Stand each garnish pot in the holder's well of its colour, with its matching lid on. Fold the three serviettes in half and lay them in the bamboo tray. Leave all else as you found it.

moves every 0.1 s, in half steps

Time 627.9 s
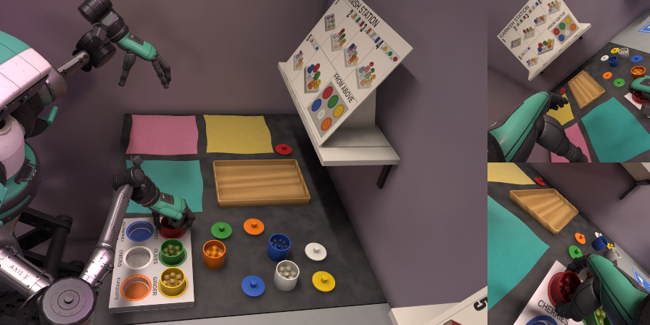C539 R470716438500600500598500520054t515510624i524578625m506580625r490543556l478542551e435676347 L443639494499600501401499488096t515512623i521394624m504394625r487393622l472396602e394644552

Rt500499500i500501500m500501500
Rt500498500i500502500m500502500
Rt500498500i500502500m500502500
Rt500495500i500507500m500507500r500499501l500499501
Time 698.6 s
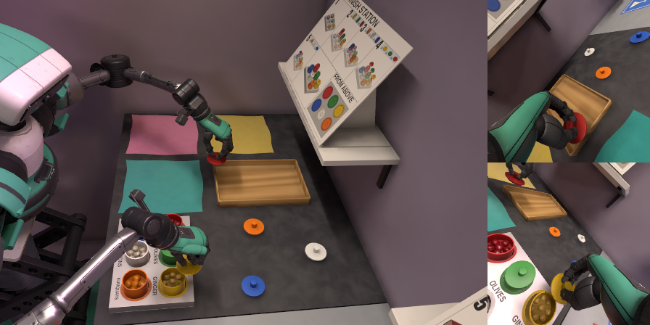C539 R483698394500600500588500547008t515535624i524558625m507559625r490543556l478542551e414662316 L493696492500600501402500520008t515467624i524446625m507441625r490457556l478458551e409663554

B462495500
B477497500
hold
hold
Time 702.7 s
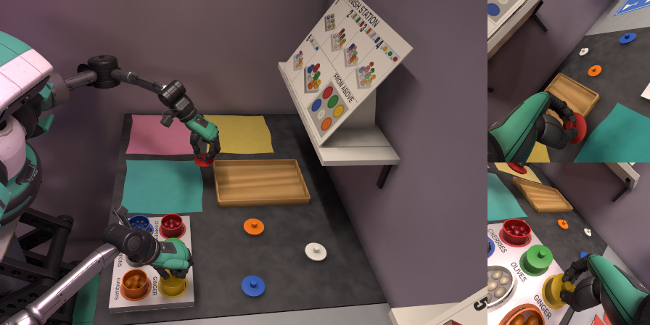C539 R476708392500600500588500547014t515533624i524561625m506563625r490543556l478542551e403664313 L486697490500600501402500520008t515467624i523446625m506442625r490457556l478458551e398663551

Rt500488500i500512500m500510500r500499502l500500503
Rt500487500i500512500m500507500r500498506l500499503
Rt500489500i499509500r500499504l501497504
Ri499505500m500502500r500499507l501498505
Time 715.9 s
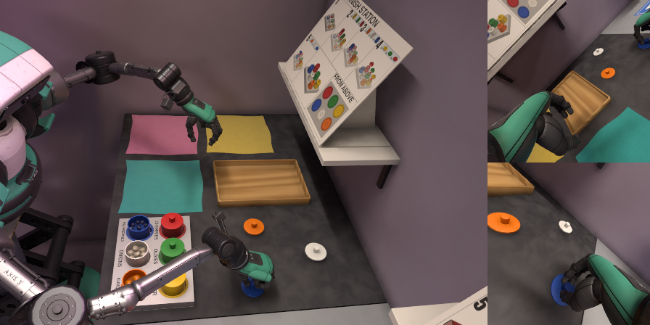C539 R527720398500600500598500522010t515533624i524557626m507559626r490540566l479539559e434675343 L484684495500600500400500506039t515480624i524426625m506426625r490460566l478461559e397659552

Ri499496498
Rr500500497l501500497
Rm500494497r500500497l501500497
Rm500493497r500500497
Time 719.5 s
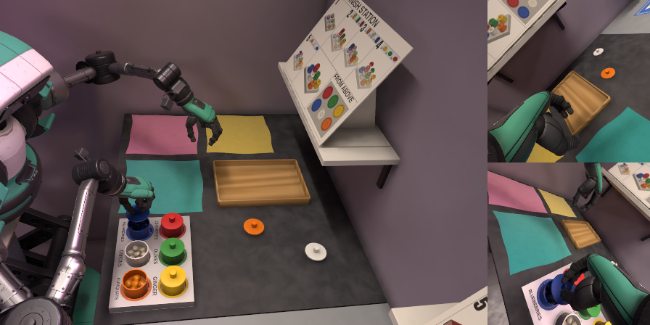C539 R447698434500600500575500566008t515534624i524556625m507559625r490543556l478542551e429670334 L484684495500600500400500506039t515480624i524426625m506426625r490460566l478461559e397659552

hold
R500498500
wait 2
R498508500
R498516500
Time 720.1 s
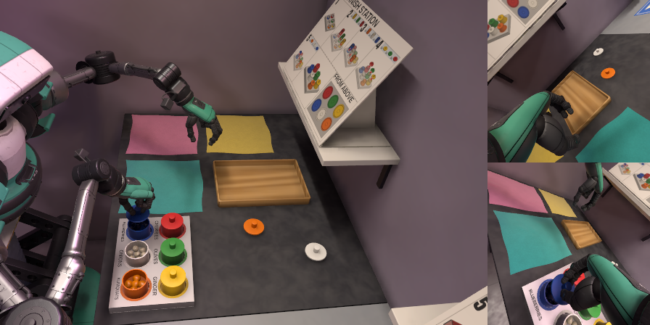C539 R447699434500600500575500566008t515534624i524556625m507559625r490543556l478542551e428670334 L484684495500600500400500506039t515480624i524426625m506426625r490460566l478461559e397659552

R498524500
R498526500
R500524500
R500520500
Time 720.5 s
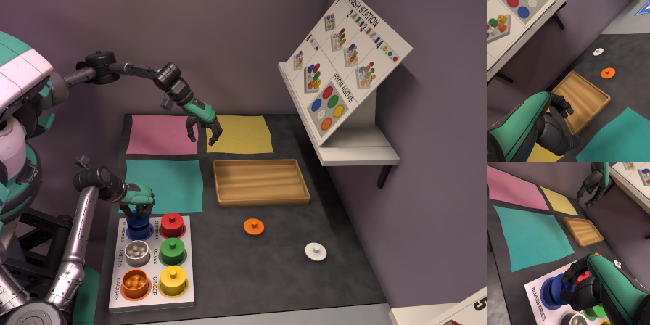C539 R447704434500600500575500567008t515534624i524556625m507559625r490543556l478542551e427672333 L484684495500600500400500506039t515480624i524426625m506426625r490460566l478461559e397659552

R500514500
R500510500
R500508500
R498508500
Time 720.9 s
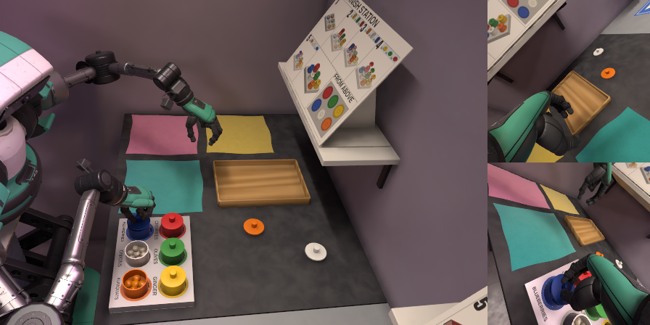C539 R447707434500600500575500566008t515534624i524556625m507559625r490543556l478542551e427674333 L484684495500600500400500506039t515480624i524426625m506426625r490460566l478461559e397659552

R498508500t501514496m499491496
R500508500
R500506500
R500506498
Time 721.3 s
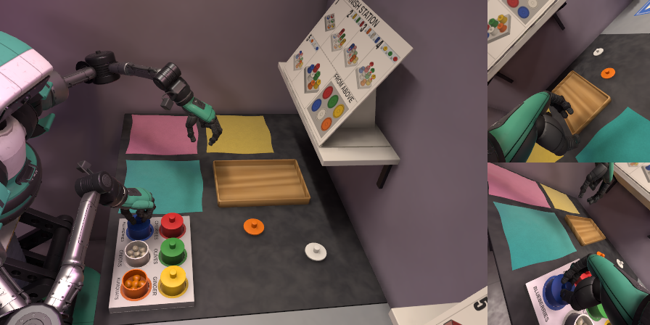C539 R447708434500600500575500567008t515534624i524556625m506559625r490543556l478542551e427674333 L484684495500600500400500506039t515480624i524426625m506426625r490460566l478461559e397659552

hold
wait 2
R500502500
R500500500t501510497i499496498m500493497
Rt500504499i500499499m500498499
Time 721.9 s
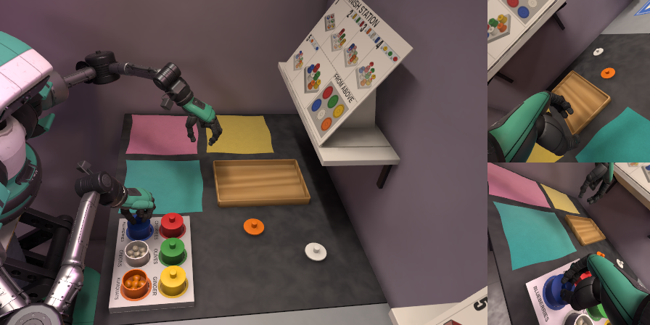C539 R447708434500600500575500567008t515534624i524556625m506559625r490543556l478542551e426674333 L484684495500600500400500506039t515480624i524426625m506426625r490460566l478461559e397659552

Rt500499500i500501500m500501500
Rt500499500i500501500m500501500
Rt500498500i500502500m500502500
Rt500498500i500502500m500502500
Rt500494500i500507500m500506500r500499501l500499501
Rt500488500i500511501m500511500r500500503l501497503
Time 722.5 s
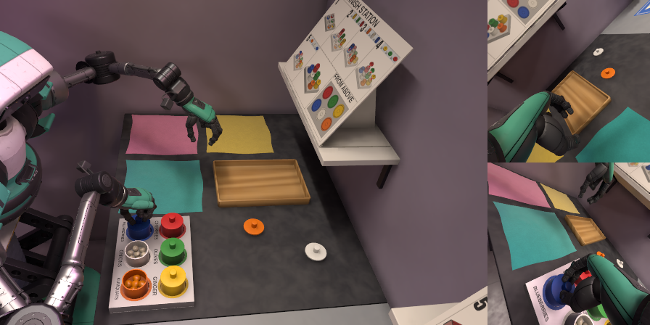C539 R447708434500600500575500566018t515530624i524562625m506564625r490542557l478541551e426674333 L484684495500600500400500506039t515480624i524426625m506426625r490460566l478461559e397659552

Rt500487500m500512500r500499504l500499504
Rt500489500m500510500r500498507l500499503
Ri499503500l500499505
Rt500502500m500499500r500499505l501499504
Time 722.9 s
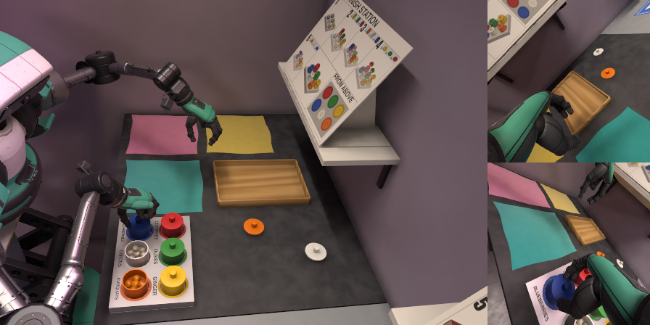C539 R447708434500600500575500566039t515518624i524569625m506575625r490540564l478539556e426674333 L484684495500600500400500506039t515480624i524426625m506426625r490460566l478461559e397659552

Rt500505500i499502500m500496500r500500502l501500504
Ri500502500m500495500r500500502l501500502
hold
Rt500504500i500498500
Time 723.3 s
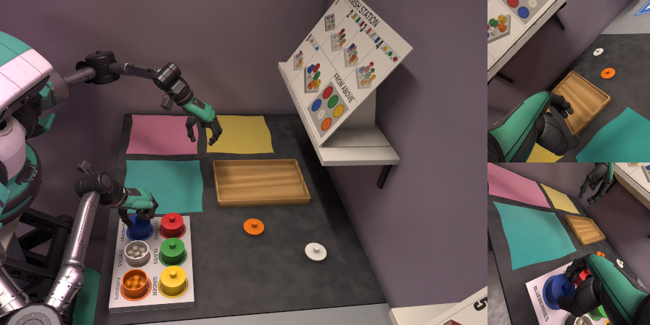C539 R447708434500600500575500566033t515522624i523571625m506570625r490540566l479539559e426674333 L484684495500600500400500506039t515480624i524426625m506426625r490460566l478461559e397659552

Rt500509498i500495499m500497499r500500498l500501498
R500498500t501511498i500494499m500496499l500500498
R500488500t500506499i500497499m500498499
R498476500t500496501i500503501m500503501r500500501l500500501
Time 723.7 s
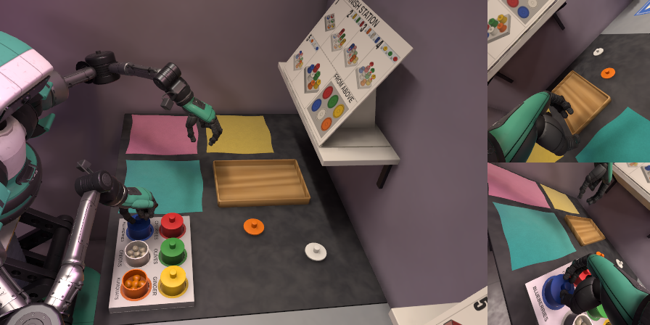C539 R447706434500600500575500566020t516532623i523566624m506567624r490540564l479539557e427674333 L484684495500600500400500506039t515480624i524426625m506426625r490460566l478461559e397659552

R498466500t499490502i500506501m500505501r500500502l500500502
R504462501i500506501
R529462504500504500500
R556470508500508500500m500501500
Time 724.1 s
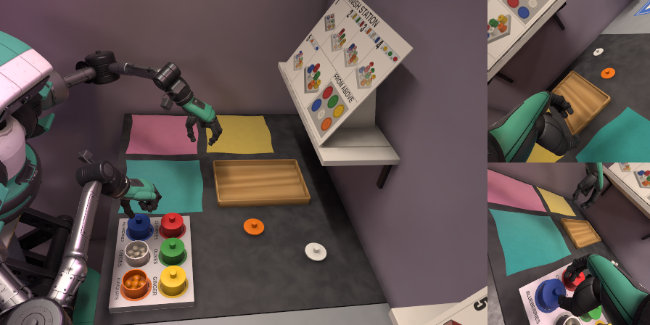C539 R451699434500600500576500565034t515522625i523572626m506572625r490540566l479539559e429671334 L484684495500600500400500506039t515480624i524426625m506426625r490460566l478461559e397659552

R585476514500512500500t500499500
R602484518500514500500
R604492517500514500500
R600502518500514498500
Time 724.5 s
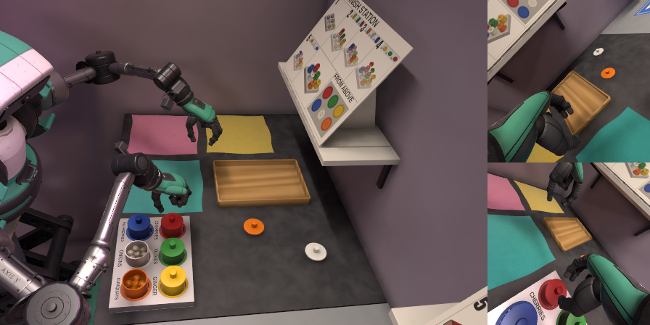C539 R471696438499600500582501558035t515522625i523572626m506572625r490540566l479539559e434670342 L484684495500600500400500506039t515480624i524426625m506426625r490460566l478461559e397659552

R600506518500516498500
R602508518500516498500
R604510517500516498500
R604514517502516498500
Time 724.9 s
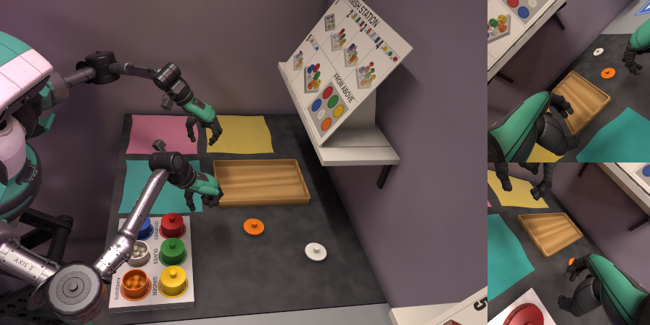C539 R492698442499600499588501548035t515522625i523572626m506572625r490540566l479539559e439669352 L484684495500600500400500506039t515480624i524426625m506426625r490460566l478461559e397659552

R602516518502516498500
R597518516500516498500
R589518515500514498500
R579518513499512496500
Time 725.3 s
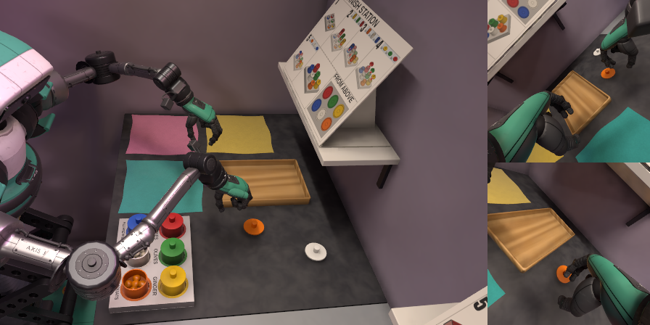C539 R511702446498600500592502539035t515522625i523572626m506572625r490540566l479539559e443668364 L484684495500600500400500506039t515480624i524426625m506426625r490460566l478461559e397659552

R568520510499510496500
R558522510502508498500
R548526507502506498500
R539528504500506498500
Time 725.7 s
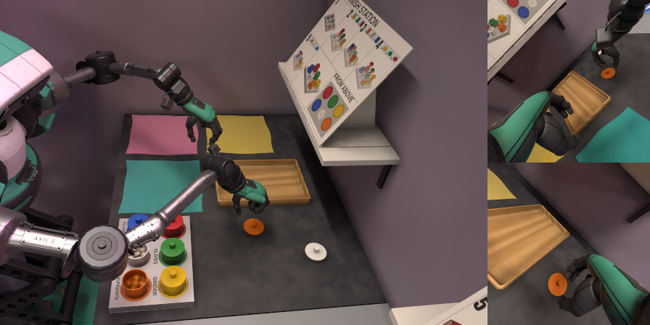C539 R523706447499600500594501534035t515522625i523572626m506572625r490540566l479539559e445668374 L484684495500600500400500506039t515480624i524426625m506426625r490460566l478461559e397659552

R533534503
R527536504500504498500
R519530503
R510520503
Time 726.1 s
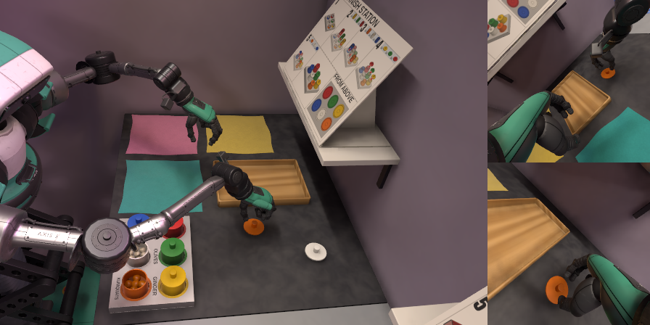C539 R528713448499600500595501532035t515522625i523572626m506572625r490540566l479539559e445669380 L484684495500600500400500506039t515480624i524426625m506426625r490460566l478461559e397659552

R504510501
hold
R500500498
hold
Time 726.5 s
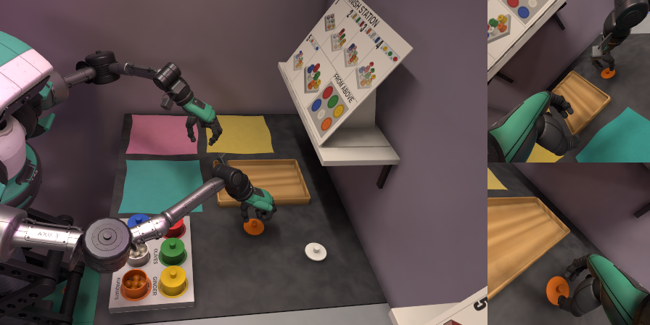C539 R528714448500600500595500532035t515522625i523572626m506572625r490540566l479539559e445670380 L484684495500600500400500506039t515480624i524426625m506426625r490460566l478461559e397659552

hold
hold
R500510500t500501500i500499500m500499500
R500520502502500498500t500502500i500498500m500498500
R498524502t501505499i500497499
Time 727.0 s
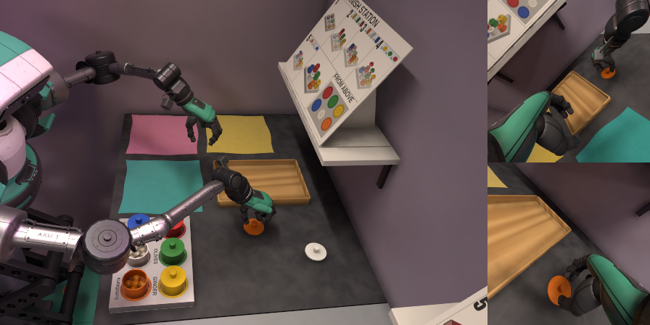C539 R528717449500600500595499532033t515523625i523571626m506571625r490540566l479539559e445671380 L484684495500600500400500506039t515480624i524426625m506426625r490460566l478461559e397659552

R500520500t500502500i500497500m500498500
R500518500t500503500i500498500
R498514500t500507499i500497500m500497499r500500498l500500498
R498508500t500499500i501500500m500499500r499500500l501500500
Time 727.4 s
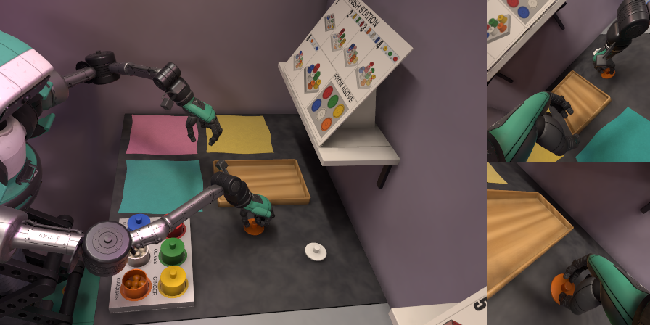C539 R528720449500600501595499532024t515529624i523568625m506569625r490540565l478539558e444672380 L484684495500600500400500506039t515480624i524426625m506426625r490460566l478461559e397659552

Rt500498500r500500501l500500501
Ri500501500r500500501
hold
Rt500501500i500497500m500498500
Rt500504500i500495500m500495500
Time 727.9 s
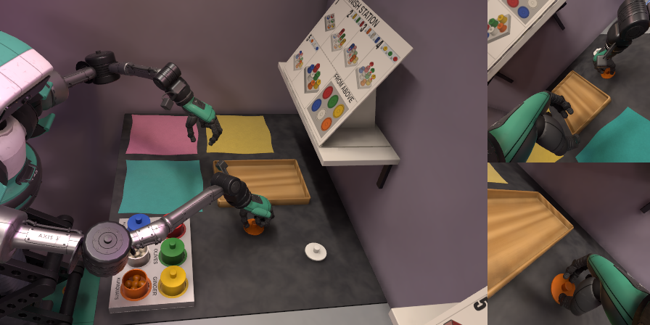C539 R528720448501600501595499532026t515526624i524567625m506568625r490540566l478539560e444673380 L484684495500600500400500506039t515480624i524426625m506426625r490460566l478461559e397659552

hold
Rt500504500i500495500m500495500
Rt500504500i500495500m500495500
Ri500495500m500495500
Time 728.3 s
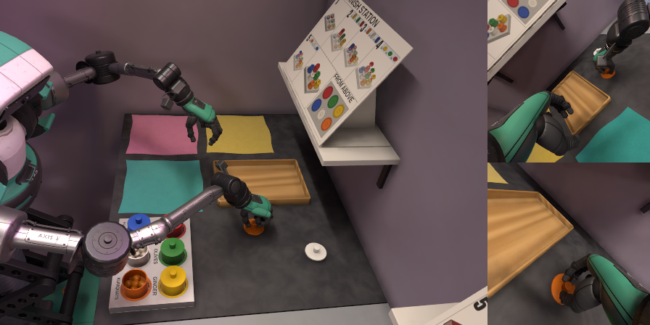C539 R528720449501600501595499532015t515531624i524561625m506561625r490540566l478539560e444673380 L484684495500600500400500506039t515480624i524426625m506426625r490460566l478461559e397659552

Rt500503500i500495500m500495500
Rt500504500i500495500m500499500
Ri500495500m500501500
Rt500501499i499499499m500498499
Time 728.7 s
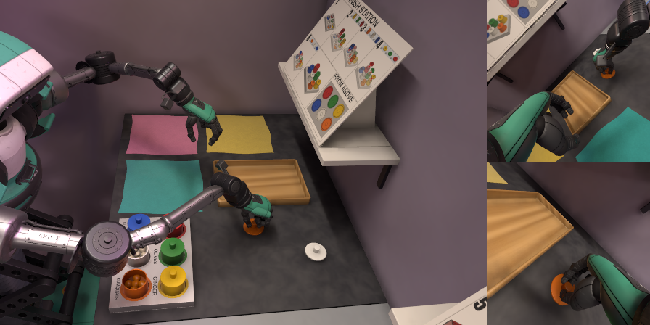C539 R528720449501600501595499532011t515533625i524557626m506560626r490540566l478539560e444673380 L484684495500600500400500506039t515480624i524426625m506426625r490460566l478461559e397659552

Rt500506498i499497498m500495498r500500499l501500499
Rt501510497i499496498m500493497r500500497l501500497
Rm500494498
Ri499496499r500500497l501500497
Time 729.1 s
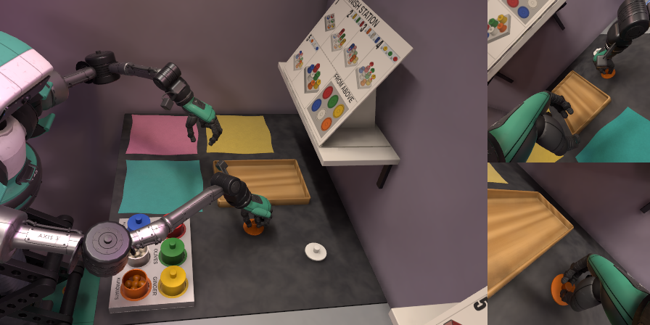C539 R528720448501600500595499532009t515533624i524556625m506559625r490540563l479539557e444673380 L484684495500600500400500506039t515480624i524426625m506426625r490460566l478461559e397659552

Rr500500497l501501497
hold
Rt501510497i499495498r500500497l500500498
Rr500500497l500500498
R500494500l500500498
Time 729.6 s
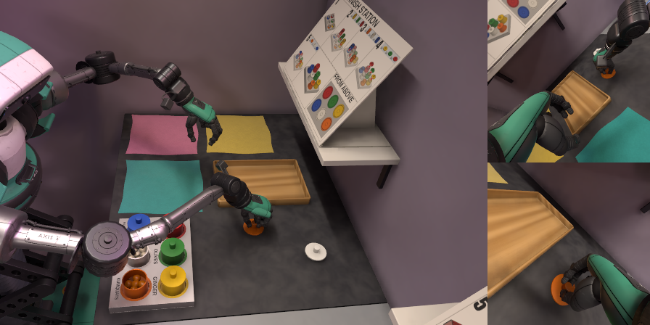C539 R528720448501600500595499532009t515533624i524556625m506559625r490540560l479540554e444673380 L484684495500600500400500506039t515480624i524426625m506426625r490460566l478461559e397659552

R500490500t501511496m499494497r500501497l500501498
R500480500
R498470498l500501499
R489456494t501511497r500501499l500501499
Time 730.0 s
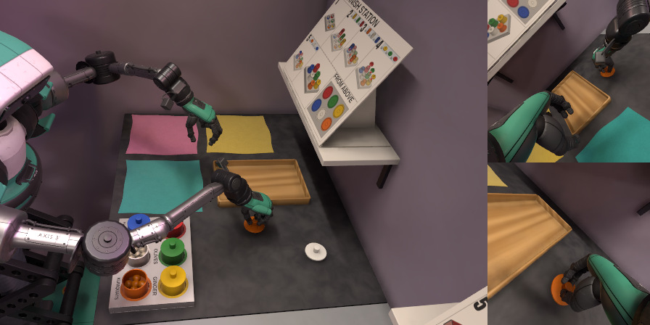C539 R528717448501600501595499532008t516534624i524556625m506558625r490541557l479541552e444671380 L484684495500600500400500506039t515480624i524426625m506426625r490460566l478461559e397659552

R478448487
R471444482t501512496m500493497r499502499
R467448479t501513496i499495498
R458458472500498502500
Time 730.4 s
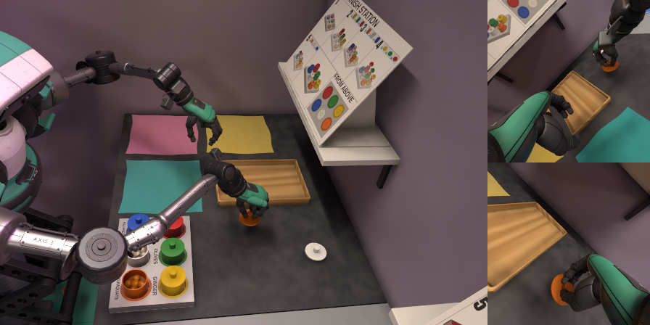C539 R523706445501600501595499532008t516534624i524556625m506558625r490542556l478541551e445668372 L484684495500600500400500506039t515480624i524426625m506426625r490460566l478461559e397659552

R448464463498494502500
R439468452498490502500e481504424
R429468444500488500500
R422474436500488502500
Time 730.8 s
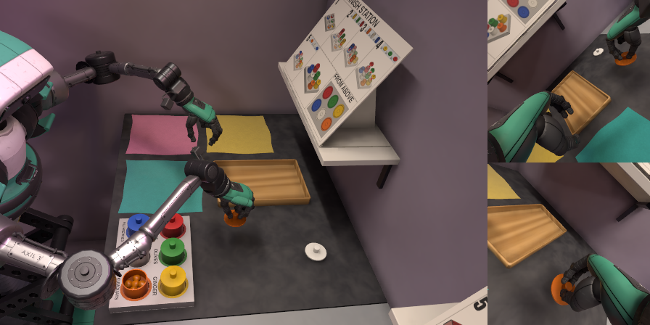C539 R511699436501600500593499537008t516534624i524556625m506558625r490543556l478542551e441668356 L484684495500600500400500506039t515480624i524426625m506426625r490460566l478461559e397659552

R418478433500486502500
R416482433500484502500
R416488433500486502500
R420494435498488502500
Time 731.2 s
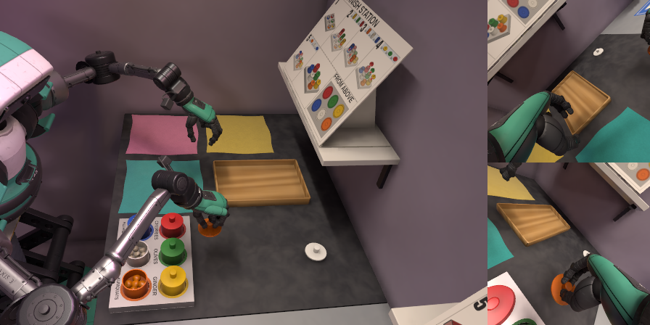C539 R494696422502600501589498546008t516534624i524556625m506558625r490543556l478542551e431668337 L484684495500600500400500506039t515480624i524426625m506426625r490460566l478461559e397659552

R422498436498488502500
R422498438500490502500
R422500438500490502500t500512496
R422500438498490502500
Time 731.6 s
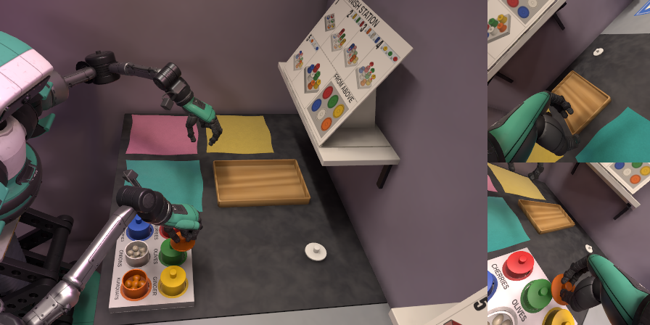C539 R478695409502600501585498552008t516534624i524556625m506558625r490543556l478542551e417665322 L484684495500600500400500506039t515480624i524426625m506426625r490460566l478461559e397659552

R425500440498490502500
R429500446500492502500
R434502449500494502500
R441506452500494502500
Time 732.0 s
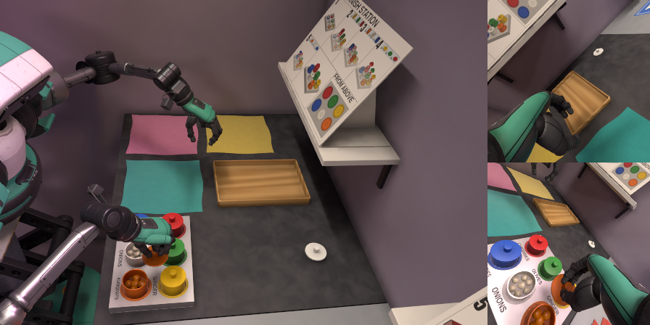C539 R463696397501600500582499557008t516534624i524556625m506558625r490543556l478542551e399659311 L484684495500600500400500506039t515480624i524426625m506426625r490460566l478461559e397659552

R445510457500494502500
R457510468
R471508478500498502500
R486506490
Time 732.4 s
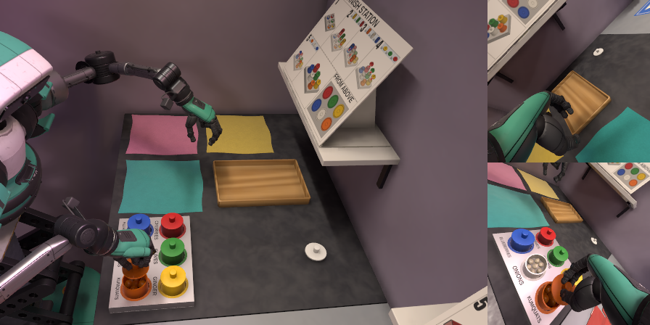C539 R454698390501600501580499559008t516534624i524556625m506558625r490543556l478542551e384653307 L484684495500600500400500506039t515480624i524426625m506426625r490460566l478461559e397659552

hold
hold
R500498500
R500500500
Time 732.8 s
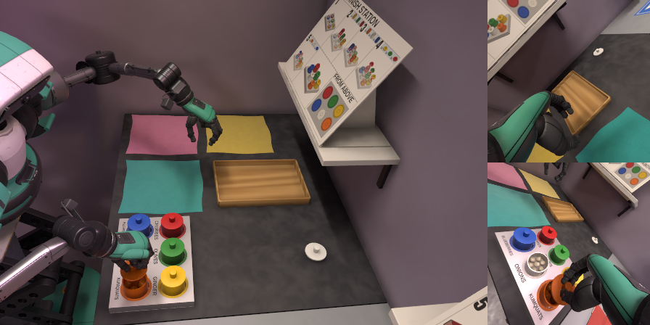C539 R454698390500600501580499560008t516534624i524556625m506558625r490543556l478542551e383653307 L484684495500600500400500506039t515480624i524426625m506426625r490460566l478461559e397659552

R498506500500494500500
R498516500500490500500
R498522500500492500500
R498526500
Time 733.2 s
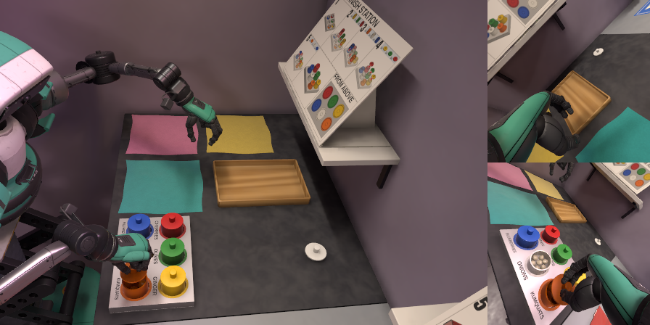C539 R453701390500600500577500563008t516534624i524556625m506558625r490543556l478542551e383653307 L484684495500600500400500506039t515480624i524426625m506426625r490460566l478461559e397659552

R500524500
R500520500t499512496
R500514500
R498510500
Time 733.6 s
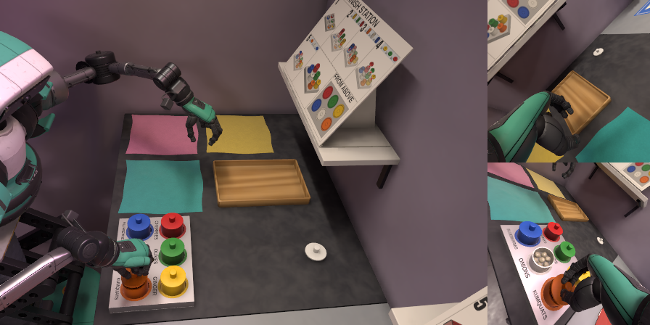C539 R453705390500600500577500564008t515534624i524556625m506558625r490543556l478542551e383653307 L484684495500600500400500506039t515480624i524426625m506426625r490460566l478461559e397659552

R500508500
R500508500
R500508500
R498508500
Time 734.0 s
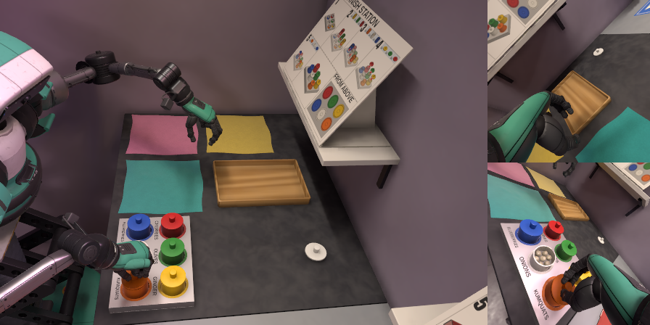C539 R453707390500600500577500564008t515534624i524556625m506558625r490543556l478542551e383653307 L484684495500600500400500506039t515480624i524426625m506426625r490460566l478461559e397659552

R500506500
R500506500
hold
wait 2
R500502500
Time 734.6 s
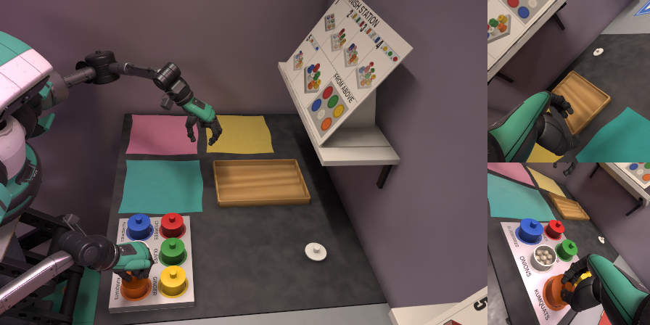C539 R453708390500600500577500564008t515534624i524555625m506558625r490543556l478542551e383653307 L484684495500600500400500506039t515480624i524426625m506426625r490460566l478461559e397659552

R500500500t500509497i499497499m500494498
Rt500503499i500499499m500498499
Rt500499500i500501500m500501500
Rt500499500i500501500
Rt500498500i500502500m500502500
Rt500498500i500503500m500503500
Rt500494500i500508500m500507500r500499501l500499501
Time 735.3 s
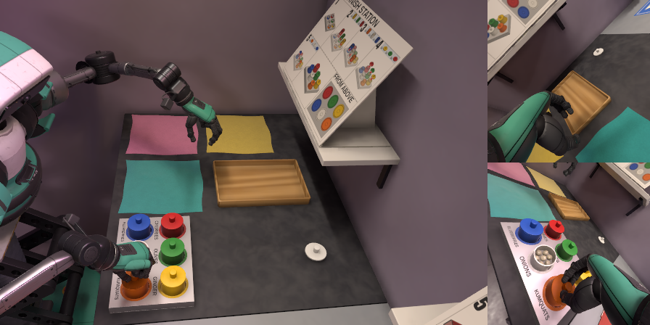C539 R453708390500600500577500563013t515532624i524559625m506562625r490543556l478541551e383653307 L484684495500600500400500506039t515480624i524426625m506426625r490460566l478461559e397659552

Rt500489501i500511501m500511500r500497503l500499504
Rt500487500m500508500r500498506l500499503
Rt500489500i500506500r500499504l501499506
Rt500492500r500500503l501499504
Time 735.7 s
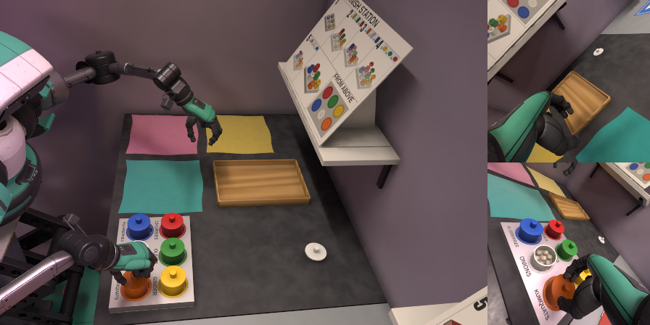C539 R453708390500600500577500563036t515519624i524569625m506570625r490540561l478540556e383653307 L484684495500600500400500506039t515480624i524426625m506426625r490460566l478461559e397659552

Rt500498500i499502500m501500500r500500502l501499504
Rt500504501r500500502
Rt500506501r500500502
Rr500500502l500500501
Rr500500502
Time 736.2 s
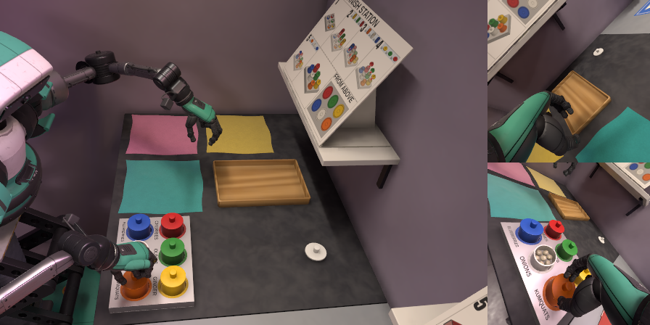C539 R453708390500600500577500563034t515521625i523570625m507570625r490540565l478539559e383653307 L484684495500600500400500506039t515480624i524426625m506426625r490460566l478461559e397659552

R500500500t501507499i500497500m500497500r500500501l500500499
R500498500t500502499i500501500m500501500r500500501l501500500
R500488500
R500476500t500498500i500503500m500503500
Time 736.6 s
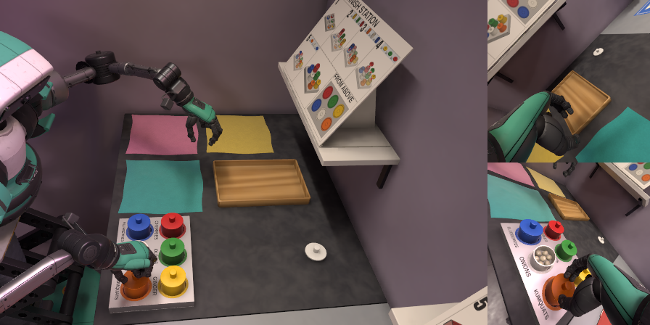C539 R453706390500600500577500563032t515523624i523571625m507571625r490540566l479539559e383653307 L484684495500600500400500506039t515480624i524426625m506426625r490460566l478461559e397659552

R500466500
R504462501
R526464510500504500500t500499500
R552468521500510500500
